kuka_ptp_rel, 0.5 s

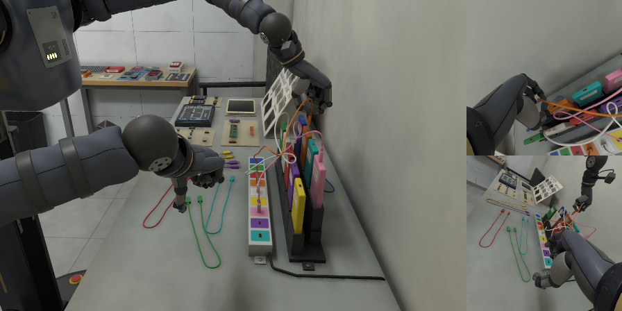R joints 17 59 -22 112 96 -62 -40, 445 -218 913, 0 24 -97, 42 88 22, 44, tips 15 6 120, 15 87 121, 6 43 74, -10 40 66, -21 39 59. L joints 104 12 -123 68 81 -49 67, 700 65 971, -3 -1 -100, -100 -3 3, 0, tips 17 -38 107, 19 -52 109, 7 -46 62, -10 -43 56, -22 -42 50. Torso joints 705. Base. Camera 536 -781 1265, -3 90 -44, 100 4 1

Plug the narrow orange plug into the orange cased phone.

R: PTP_REL {A1 -0.08, A2 -0.06, A3 -0.03, A4 -0.09, A5 -0.03, A6 0.06, A7 -0.13}
R: GRIP(44.3)
L: PTP_REL {A1 -2.21, A2 0.29, A3 3.18, A4 3.90, A5 -12.97, A6 -6.72, A7 14.34}
SET_torso({t1 1.0})
